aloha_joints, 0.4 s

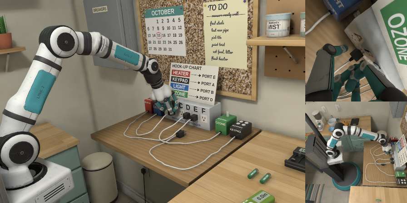R joints 12 29 89 -4 39 92, 724 -152 73, 37 -13 -92, -20 -98 5, 39, tips 0 -47 149, -20 7 93, 10 15 148, -11 14 149, 13 4 122. Torso joints 608. Camera -284 -790 522, 77 56 -32, 56 -82 -10
[0.209, 0.514, 1.551, -0.074, 0.677, 1.601, 0.25, 0.000, -0.047, 0.149, -0.020, 0.007, 0.093, 0.010, 0.015, 0.148, -0.011, 0.014, 0.149, 0.013, 0.004, 0.122, 0.608]

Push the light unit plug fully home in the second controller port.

[0.179, 0.462, 1.628, -0.340, 0.655, 1.796, 0.21, 0.000, -0.032, 0.147, -0.020, 0.007, 0.093, 0.011, 0.016, 0.147, -0.012, 0.017, 0.149, 0.014, 0.004, 0.121, 0.608]
